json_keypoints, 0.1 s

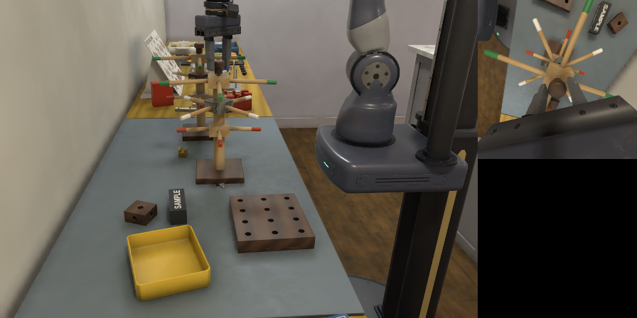R 435 -69 1109, 1 0 -100, 78 62 0, 39. Base. Camera 462 1009 1323, -7 -91 -40, -100 7 1
{"arm": {"points": [434.3, -68.4, 1229.2, 411.9, -87.2, 1109.1, 458.4, -50.4, 1109.3]}, "base": [0.0, 0.0, 0.000]}

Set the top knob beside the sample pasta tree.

{"arm": {"points": [433.6, -67.8, 1228.9, 405.2, -74.9, 1108.8, 463.1, -62.2, 1109.0]}}
